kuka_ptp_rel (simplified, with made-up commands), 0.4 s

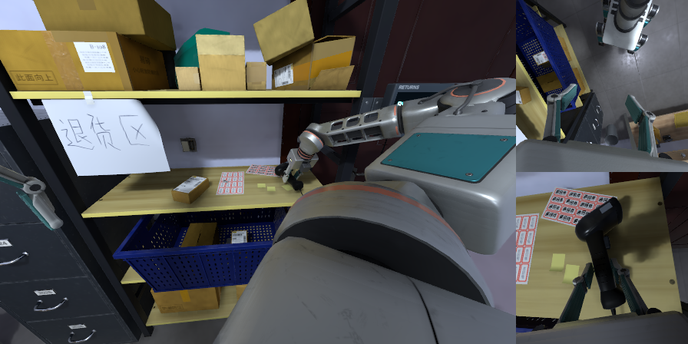R joints 49 132 -67 118 -107 51 34, 301 -767 52, 37 -36 -86, -72 -69 -2, 39. L joints 127 7 -85 84 -96 120 -136, 421 -41 269, 0 -9 -100, -4 100 -9, 107. Torso joints 286. Camera 93 -80 433, 43 -78 -45, -88 -48 0

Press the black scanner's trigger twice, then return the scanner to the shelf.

R: PTP_REL {A1 6.06, A2 0.07, A3 2.46, A4 -0.53, A5 16.61, A6 6.76, A7 -11.32}
R: GRIP(29.6)
L: PTP_REL {A1 -10.85, A2 0.38, A3 5.84, A4 5.54, A5 -2.42, A6 -15.49, A7 17.84}
L: GRIP(58.5)
